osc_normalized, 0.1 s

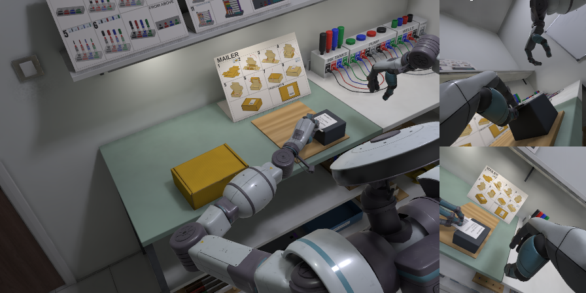R 661 -512 1019, 8 -1 -100, 100 -2 8, 40, tips 22 28 153, 30 89 154, 6 89 154. L 752 -281 889, 45 -74 -50, -26 42 -87, 0, tips 22 -49 152, 30 -68 155, 6 -69 154. Base. Camera -228 524 1879, 71 -29 -64, -46 -88 -11

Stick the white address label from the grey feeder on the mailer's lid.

[0.000, 0.000, 0.000, 0.000, 0.000, 0.000, 0.33, 0.000, 0.000, 0.000, 0.000, 0.000, 0.000, 0.000, 0.000, 0.000, -0.006, 0.013, 0.027, 0.000, 0.000, 0.000, 1.00, 0.000, 0.000, 0.000, 0.000, 0.000, 0.000, 0.000, 0.000, 0.000, 0.000, 0.000, 0.000]
